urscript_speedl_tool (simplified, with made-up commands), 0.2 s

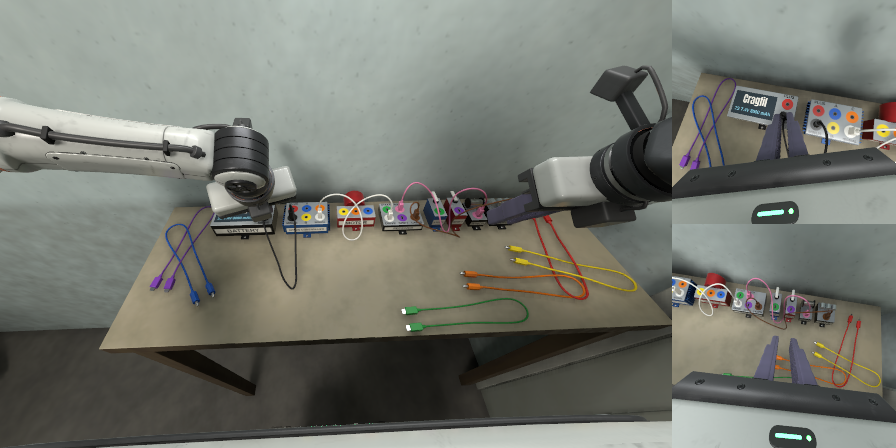R 280 301 272, -2 88 47, 100 0 5, 21. L -161 395 365, -19 86 46, 93 0 37, 11. Base. Head -2 50. Camera 1339, 0 76 65, 100 0 0

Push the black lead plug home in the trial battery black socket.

right: speedl(in_tool([0.000, 0.000, 0.000, 0.00, 0.00, 0.00]), a=5)
right: rq_move(214)
left: speedl(in_tool([-0.012, -0.001, 0.020, 0.00, 0.00, 0.00]), a=5)
left: rq_move(255)
set_base([0.000, 0.000, 0.00])
set_head([0.00, 0.00])
